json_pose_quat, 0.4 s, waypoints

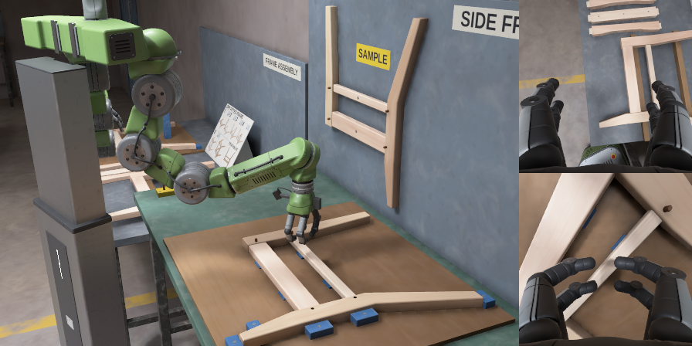R 344 -461 905, 0 0 -100, 94 33 0, 23, tips 18 -20 131, 18 19 131, -18 19 131, -18 -20 130. L 329 689 1004, 22 43 -88, 89 -46 0, 126, tips 18 74 147, 18 -74 147, -18 -74 147, -18 74 147. Base. Camera -664 -1455 1646, 61 71 -36, 75 -66 -3
{"right": {"position": [0.344, -0.461, 0.905], "rotation": [0.001, 0.577, 0.817, -0.001], "gripper": 0.023, "thumb": [0.018, -0.020, 0.131], "index": [0.018, 0.019, 0.131], "middle": [-0.018, 0.019, 0.131], "ring": [-0.018, -0.020, 0.130]}, "left": {"position": [0.329, 0.689, 1.004], "rotation": [0.131, -0.827, -0.504, -0.212], "gripper": 0.126, "thumb": [0.018, 0.074, 0.147], "index": [0.018, -0.074, 0.147], "middle": [-0.018, -0.074, 0.147], "ring": [-0.018, 0.074, 0.147]}, "base": [0.000, 0.000, 0.000]}

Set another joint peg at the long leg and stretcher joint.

{"right": {"position": [0.455, -0.351, 0.904], "rotation": [0.098, 0.508, 0.855, 0.018], "gripper": 0.022, "thumb": [0.018, -0.019, 0.131], "middle": [-0.018, 0.020, 0.131]}, "left": {"position": [0.329, 0.689, 1.003], "rotation": [0.131, -0.828, -0.503, -0.211]}}
